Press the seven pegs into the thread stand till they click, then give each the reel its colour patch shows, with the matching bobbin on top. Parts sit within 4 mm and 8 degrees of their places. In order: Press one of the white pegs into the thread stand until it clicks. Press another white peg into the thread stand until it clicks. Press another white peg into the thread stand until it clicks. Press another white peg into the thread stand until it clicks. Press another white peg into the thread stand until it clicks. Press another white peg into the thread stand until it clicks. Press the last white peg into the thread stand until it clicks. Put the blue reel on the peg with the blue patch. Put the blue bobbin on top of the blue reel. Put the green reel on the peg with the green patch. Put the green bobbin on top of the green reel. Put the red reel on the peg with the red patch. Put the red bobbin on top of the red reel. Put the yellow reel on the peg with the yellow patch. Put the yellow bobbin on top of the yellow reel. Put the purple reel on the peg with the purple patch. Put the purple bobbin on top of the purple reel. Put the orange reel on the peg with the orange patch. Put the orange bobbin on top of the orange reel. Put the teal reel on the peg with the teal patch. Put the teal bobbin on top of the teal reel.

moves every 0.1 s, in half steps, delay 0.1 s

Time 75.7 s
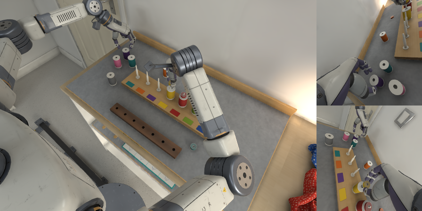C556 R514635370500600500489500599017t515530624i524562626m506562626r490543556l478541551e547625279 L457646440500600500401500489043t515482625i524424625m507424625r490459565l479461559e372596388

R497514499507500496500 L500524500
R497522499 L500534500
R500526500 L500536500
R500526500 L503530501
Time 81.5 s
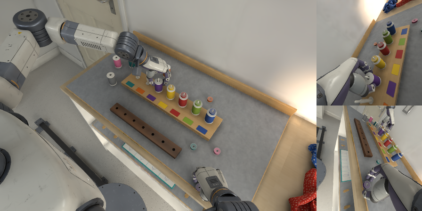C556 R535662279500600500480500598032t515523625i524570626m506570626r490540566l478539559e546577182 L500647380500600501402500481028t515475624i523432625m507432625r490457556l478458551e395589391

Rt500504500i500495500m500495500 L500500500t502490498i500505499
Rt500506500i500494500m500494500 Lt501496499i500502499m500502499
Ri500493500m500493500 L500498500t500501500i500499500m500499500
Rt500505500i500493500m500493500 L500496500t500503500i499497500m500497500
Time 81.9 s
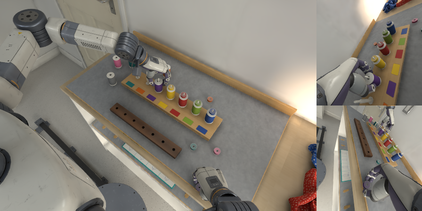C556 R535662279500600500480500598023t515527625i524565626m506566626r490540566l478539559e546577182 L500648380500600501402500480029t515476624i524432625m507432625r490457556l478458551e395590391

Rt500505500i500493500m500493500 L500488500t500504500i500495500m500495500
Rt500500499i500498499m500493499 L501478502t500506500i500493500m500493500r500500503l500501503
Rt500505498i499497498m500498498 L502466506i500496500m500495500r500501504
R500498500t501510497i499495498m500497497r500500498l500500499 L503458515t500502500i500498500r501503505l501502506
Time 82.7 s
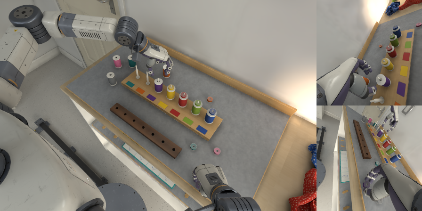C556 R534659281500600500480500598017t515530624i524562626m507561625r490540563l479540557e546578182 L502637387500600501402500482043t515482624i523425625m507424625r490459563l478460558e395586390

R471468588500502500500l500500498e545678554 L512474585497508499500r500500502
R471472595500504500500t501511497r500500497l500500498e543692591 L516476583500506500500
R468472602i499493498l500500498 L512482573500506500500r500500501
R463472605500502500500t501512497r500501497l500501498 L508488567
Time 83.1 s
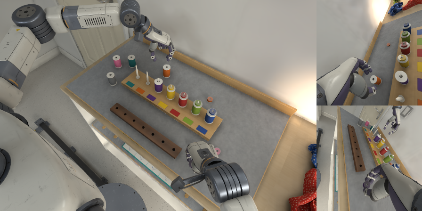C556 R529652298500600500482500598017t515529624i523562626m506560625r490540560l479540554e553607192 L504631403500600500401500487043t515482624i523425625m507424625r490459566l478461559e398586390

R460472607500502500500i499492498l500501498 L504500550
R462474606 L503510534500502500500
R463474605502504499500r499501498l500501498 L504512517
R463472605 L502506506
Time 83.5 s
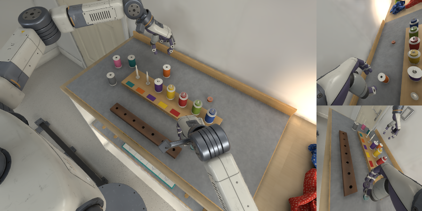C556 R522647318500600500483500599017t515529624i524562626m506560625r490541557l479541552e558629221 L505632412500600499401500489043t515482624i523425625m507424625r490459566l478461559e402587390

R462472603502504499500
R462472603r500502499
R462472603500502500500
R463472605500502500500
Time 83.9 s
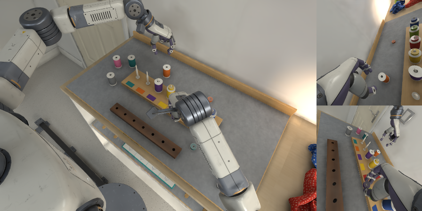C556 R515642338500600501485500599017t515529624i524562626m506560625r490543556l478541551e556633249 L505632412500600500401500489043t515482624i523425625m507424625r490459566l478461559e402588390

R464472607502504499500
R464472607502504499500
R463472605
R464474602502502499500
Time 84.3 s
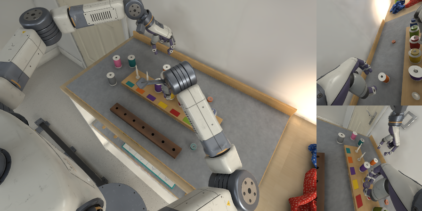C556 R508636359501600500488500599017t515529624i524562626m506560625r490543556l478541551e550630271 L505632412500600500401500489043t515482624i523425625m507424625r490459566l478461559e402588390

R469480595
R473488582
R481500558
R488510536503502501500
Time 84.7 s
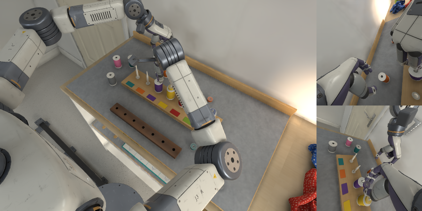C556 R502633377501600500488500599017t515529624i524562626m506560625r490543556l478541551e541624288 L505632412500600500401500489043t515482624i523425625m507424625r490459566l478461559e402588390

R495512515
hold
hold
R500500500
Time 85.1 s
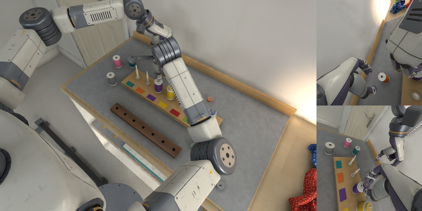C556 R501635380501600501489499599017t515529624i524562626m506560625r490543556l478541551e539624291 L505632412500600500401500489043t515482624i523425625m507424625r490459566l478461559e402588390

Rt501512497i499492497m500496499
R501504502499500506500
R504510502498500516500
R506516501496500519500
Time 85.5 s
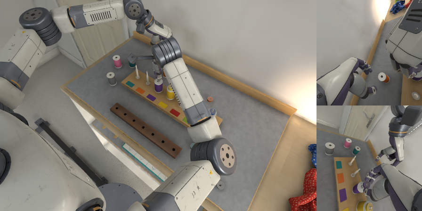C556 R501635380499600501489499599016t514529624i524561626m506561625r490543556l478541551e539624290 L505632412500600500401500489043t515482624i523425625m507424625r490459566l478461559e402588390

R504524499
R502524499
R498524501
R498520501
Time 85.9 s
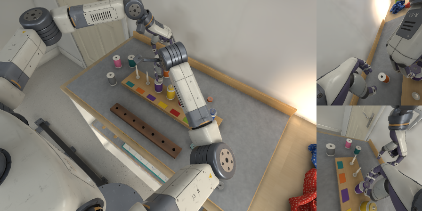C556 R501639380491600499489500599016t514529624i524561626m506561625r490543556l478541551e539627289 L505632412500600500401500489043t515482624i523425625m507424625r490459566l478461559e402588390

R500514500
R500508500
hold
hold
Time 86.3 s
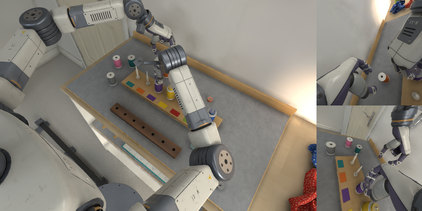C556 R501642380492600500489500599016t514529624i524561626m506561625r490543556l478541551e538629288 L505632412500600500401500489043t515482624i523425625m507424625r490459566l478461559e402588390

R500502500
hold
hold
R500504500
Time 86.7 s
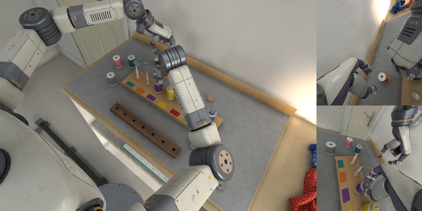C556 R501642380492600500489499599016t514529624i524561626m506560625r490543556l478541551e538629288 L505632412500600500401500489043t515482624i523425625m507424625r490459566l478461559e402588390

hold
hold
R500502500t501507499i499496499m500498500
R500500500t500501500i500499500m500499500 L502502499
Rt500498500i500502500m500502500 L508516495
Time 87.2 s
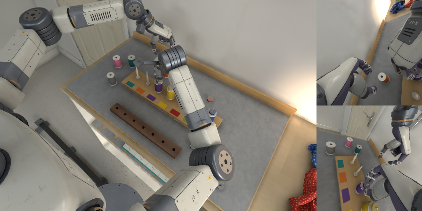C556 R501642380492600500489499599017t514529625i524561626m506560625r490543556l478541551e538629288 L505632412500600500401500489043t515482624i523425625m507424625r490459566l478461559e402588390

R500498500t500496500i500504500m500504500 L516534487
R500488500t500493500i500510500m500510500r500499502l500499501 L522552483
R504474499t501494500i500508500m500510500r500498504l500499503 L524560482e518518498
R515462497t501498500m500506500r500497505l501498506 L517554486
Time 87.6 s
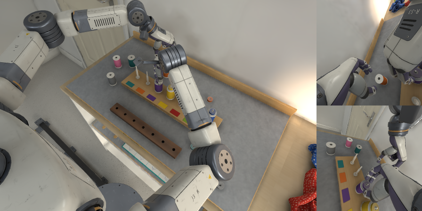C556 R501640380492600499489500599030t514523625i524568626m506567625r490543557l478541551e538629288 L508639410500600499401500489043t515482624i523425625m507424625r490459566l478461559e404590390

R532460494i499501500r500498506 L509540492
R557472489501500497500r500500504e526476481 L503522498
R579490486t500501500r500500504l500500502
R596508483501500497500r500500502l500500502
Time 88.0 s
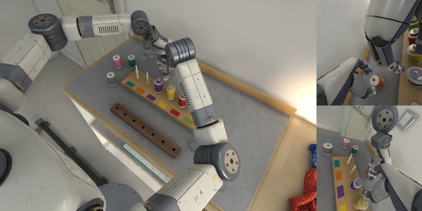C556 R508634379493600500489500599034t515522625i523571626m506571625r490541563l479539557e541625288 L510646408500600500401500489043t515482624i523425625m507424625r490459566l478461559e406593390

R602522481501500497500r500500502
R605530482499500496500r500500502l500500502
R605532482498500494500
R602534481501500494500
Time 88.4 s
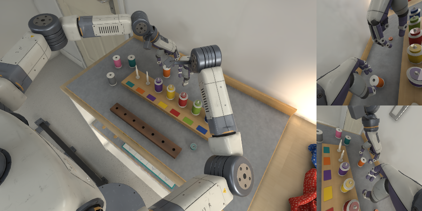C556 R528638375495600500489500599033t515523625i523571626m506571625r490540566l478539559e547625280 L510646408500600500401500489043t515482624i523425625m507424625r490459566l478461559e406593390

R602536481501500494500
R600544481
R593550482499500496500
R575556487499500496500 L500500500
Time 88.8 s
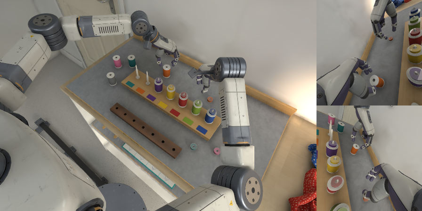C556 R548646371498600500489500599033t515523625i523571626m506571625r490540566l478539560e551626272 L510646408500600500401500489043t515482624i523425625m507424625r490459566l478461559e406593390

R556556490
R533548495501500497500
R515536497
R504522499
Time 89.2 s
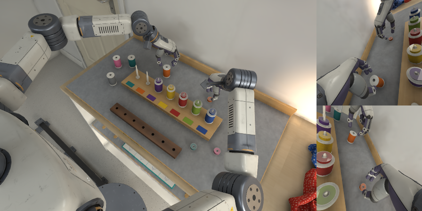C556 R558656370500600500489500599033t515523625i523571626m506571625r490540566l478539560e551629269 L510646408500600500401500489043t515482624i523425625m507424625r490459566l478461559e406593390

hold
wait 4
R500498500
hold
hold
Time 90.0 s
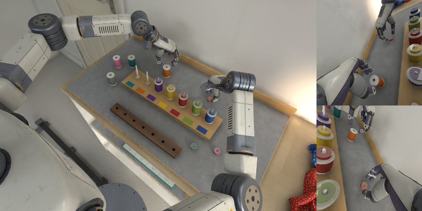C556 R558657370500600500489500599033t515523625i523571626m506571625r490540566l478539560e551630268 L510646408500600500401500489043t515482624i523425625m507424625r490459566l478461559e406593390

hold
L500512500
L500524500
L500534500
L500536500
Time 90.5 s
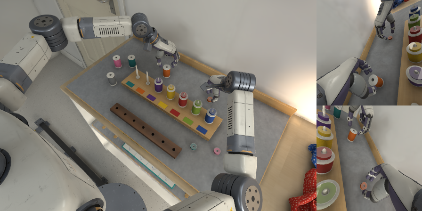C556 R558657370500600500489500599033t515523625i523571626m506571625r490540566l478539560e551630268 L510649408500600500401500489043t515482624i523425625m507424625r490459566l478461559e406594390

L500530500
L500520500502500499500
L500510500
hold
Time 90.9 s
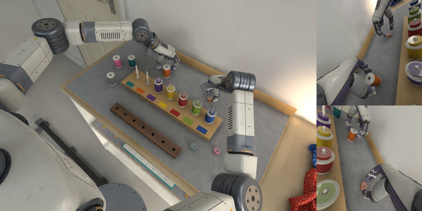C556 R558657370500600500489500599033t515523625i523571626m506571625r490540566l478539560e551630268 L510654408500600500401500489043t515482624i523425625m507424625r490459566l478461559e406597390

hold
Lt500495500i500504500m500505500
hold
L500500500t500495500i500504500m500505500
Lt500496500i500504500m500505500
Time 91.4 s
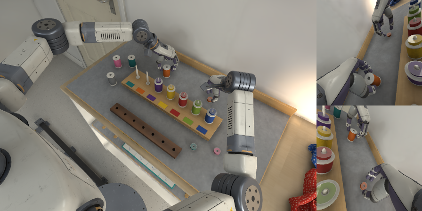C556 R558657370500600500489500599033t515523625i523571626m506571625r490540566l478539560e551630268 L510654408500600500401500489036t515478624i523428625m507428625r490459566l478461559e406597390

Lt500496500i500504500m500505500
Lt500501500i500504500m500502500
Lt500498499i500501500
Lt500492499i500501500m500503499r500500499l501500499
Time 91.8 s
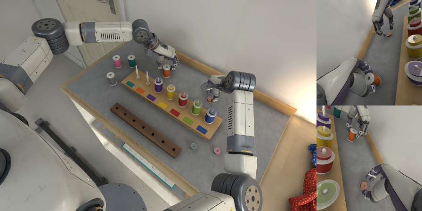C556 R558657370500600500489500599033t515523625i523571626m506571625r490540566l478539560e551630268 L510654408500600500401500489031t515478625i524431625m507431626r490459566l478461559e406597390

Lt501487497i500502499m500505498r500500497l501500497
Lt501487497i499504499
L500498500i499506499m499507498r500500497
L499480498r500500497l501500498
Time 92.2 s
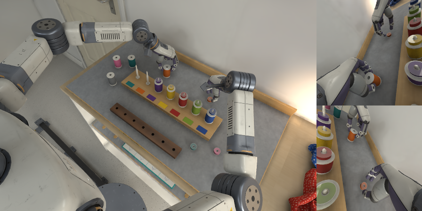C556 R558657370500600500489500599033t515523625i523571626m506571625r490540566l478539560e551630268 L510654408500600500401500489029t515474624i524430625m507431626r490460563l479460557e406597390

L494458494500498500500l501499498
L483434485500496500500r500500497l500499498
L468422473500496500500l500500498
L453414461500494500500r500499497l500500498
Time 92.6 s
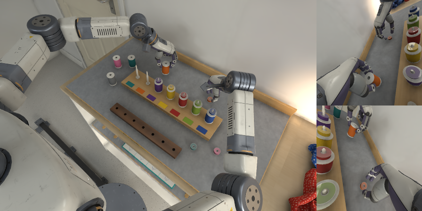C556 R558657370500600500489500599033t515523625i523571626m506571625r490540566l478539560e551630268 L508645407500600500401500487029t515475624i523431626m506432626r490460560l479460554e404594390

L443416453500492500500e433450500
L437422448500492500500r500499498l500499498e431452497
L436434446498494501500e436458494
L444452451498496501500r499499498
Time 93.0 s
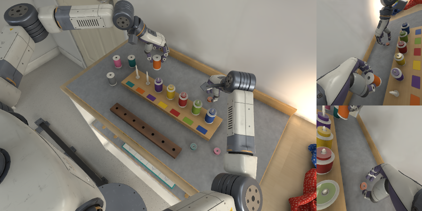C556 R558657370500600500489500599033t515523625i523571626m506571625r490540566l478539560e551630268 L497630398501600501402501483029t515475624i523431626m506432626r490459557l479459552e392585390

L452468460498496501500
L467492471
L479510483
L492514491
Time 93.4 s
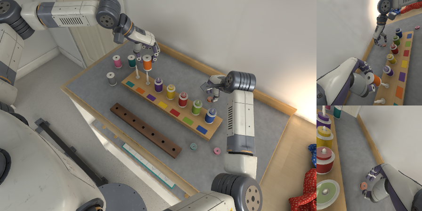C556 R558657370500600500489500599033t515523625i523571626m506571625r490540566l478539560e551630268 L489625390501600500402501480029t515475624i523431626m506432626r490458556l478459551e382581389

R500500500 L498508497
hold
hold
hold
R500512500 L498506501499500498500
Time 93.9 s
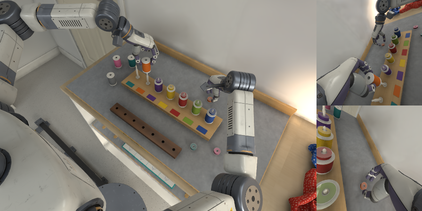C556 R558657370500600500489500599033t515523625i523571626m506571625r490540566l478539560e551630268 L488626389500600500402500480029t515475624i523431626m506432626r490458556l478459551e381582389

R500522500 L498514501499500496500
R498526501 L498524501
R498518501 L499530503
R500512500 L500542500
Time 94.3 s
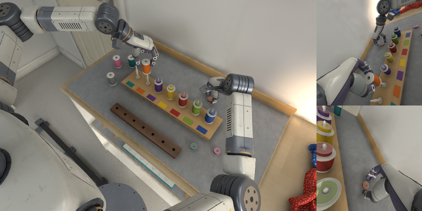C556 R558661370500600500489500599033t515523625i523571626m506571625r490540566l478539560e551631268 L488629390502600500402502480029t515475624i523431626m506432626r490458556l478459551e380584389

R502508499 L500550500t500489498r500499500l500499499
L500560500
R500502500 L500560500e501518502
L500554500
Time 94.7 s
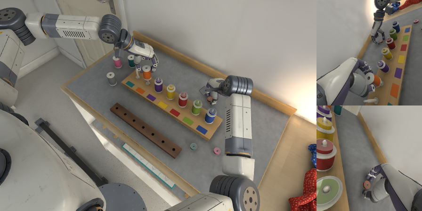C556 R558662370500600500489500599033t515523625i523571626m506571625r490540566l478539560e550632268 L488639390502600500402502480029t515475624i523431626m506432626r490457556l478458551e380588389

L500540500
L500528500
L500518500
hold
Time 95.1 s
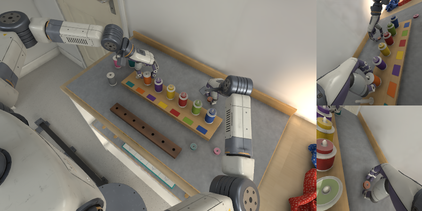C556 R558662370500600500489500599033t515523625i523571626m506571625r490540566l478539560e550632268 L488647390502600500402502481029t515475624i523431626m506432626r490457556l478458550e381590390

L500504500
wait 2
Rt500506500i500493500m500495500 L500500500t500494499i500503499m500503499
Lt501500500i500501500m500501500
Rt500506500i500493500m500495500 Lt500502500i500498500m500498500
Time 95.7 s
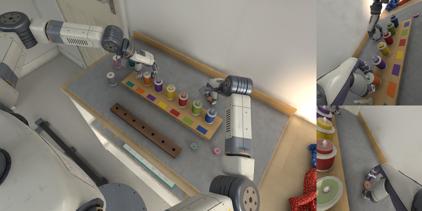C556 R558662370500600500489500599031t515524625i523570626m506570625r490540566l478539560e550632268 L488647390502600500402502480029t515475624i523431625m506432626r490457556l478458550e381591390

Rt500505500i500493500m500495500 L500498500t500504500i500495500m500496500
Rt500505500i500493500m500495500 L500490500t500506500i500493500m500492500r500501502l500501501
Rt500500499i500499499m500495500 L500478500r500500504l501502505
Rm500495500 L498462501t500503500m500497500r500501503l500502504
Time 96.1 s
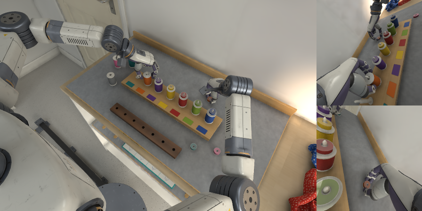C556 R558662370500600500489500599019t515529625i524563627m506563625r490540566l478539560e550632268 L488647390502600500402502480038t515479624i524427625m506427626r490457556l478458551e381591390

R500498500t501505499i500494499m500499500 L496452505r500502506l501502506
R496480501t501510498i499492499m500499499r500500499l501500499 L490450518r500502505
R488458503t501513497i499491498m500498498r500500497l501500497 L480456535500502500500r500501505l501500504
R466440510t501512497m500497498 L468468554500504500500r500500502l501500502
